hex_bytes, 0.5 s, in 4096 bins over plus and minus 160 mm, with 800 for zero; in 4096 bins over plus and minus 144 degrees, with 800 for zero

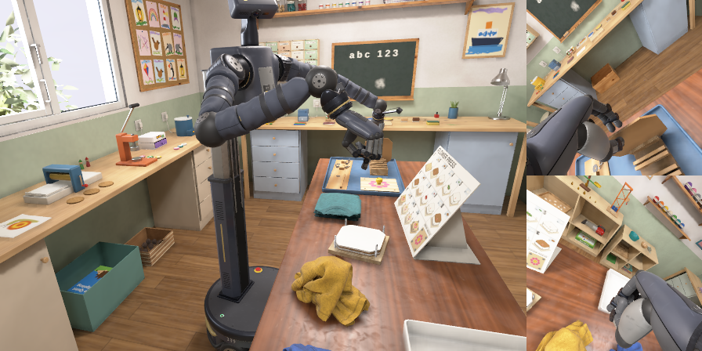R 231 255 756, 0 100 -1, 90 0 -44, 0, tips 21 44 80, 17 48 125, 6 43 74, -10 40 66, -22 39 60. L 641 464 1849, 0 100 0, -27 0 -96, 14, tips 15 -32 124, 24 -61 125, 6 -61 125, -10 -40 66, -21 -40 59. Base. Camera 629, -2 34 94, 100 5 0

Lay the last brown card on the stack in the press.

800800800800800800FFF8008008008008008008008008008008008008008008007FA8058568008007F9E6D7FF7D9800800834800800834800800800800800800800800800800
